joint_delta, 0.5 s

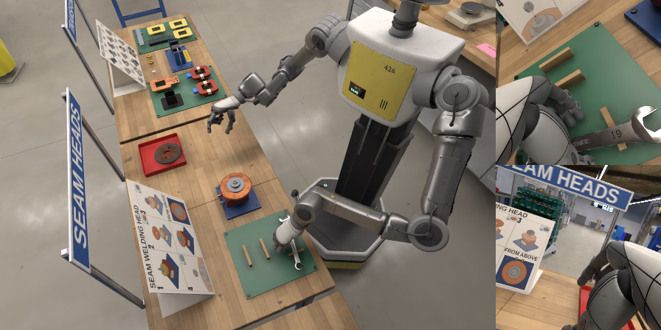R joints -16 39 -5 136 -1 -59 64, 495 -403 216, 48 13 -87, 81 -44 38, 39, tips 12 13 134, 16 89 135, 7 47 80, -11 44 71. L joints 39 32 -67 103 29 -75 62, 555 65 25, -27 4 -96, -93 23 27, 50, tips 13 -18 134, 25 -85 136, 7 -84 136, -11 -84 131. Torso joints 858. Base. Camera 927 370 1121, -35 -49 -80, -75 65 -7

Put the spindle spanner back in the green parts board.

R499501501503500499500499t500500500m500500499r500500500 L509535513598481454529499t500500500i500501500m500500499r500500500 T499 B500500500
